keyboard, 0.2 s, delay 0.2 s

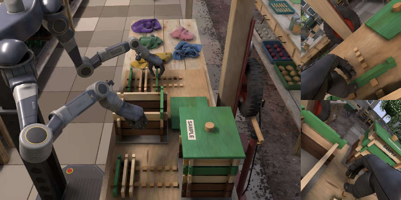R -84 832 853, 10 100 0, 100 -10 -2, 15, tips 15 32 125, 24 62 125, 6 62 125, -10 40 65, -22 39 58. L 5 951 1404, 5 100 -1, -100 5 3, 16, tips 16 -31 125, 24 -62 126, 7 -62 126, -10 -40 66, -22 -39 59. Base. Camera 1025, -2 63 78, 100 3 0

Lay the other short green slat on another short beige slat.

R> a23 f24 s32 l1 x1
